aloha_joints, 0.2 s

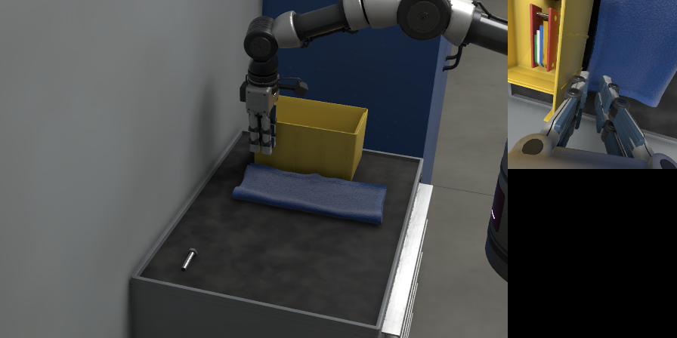R joints -5 67 45 -9 68 9, 684 15 88, 0 -15 -99, 2 99 -15, 17. Torso joints 209. Camera 254 1658 918, 23 -85 -47, -96 -28 4
[-0.083, 1.178, 0.791, -0.165, 1.191, 0.163, 0.14, 0.209]

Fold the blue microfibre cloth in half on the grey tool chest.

[-0.099, 0.981, 1.080, -0.144, 1.100, 0.182, 0.14, 0.209]
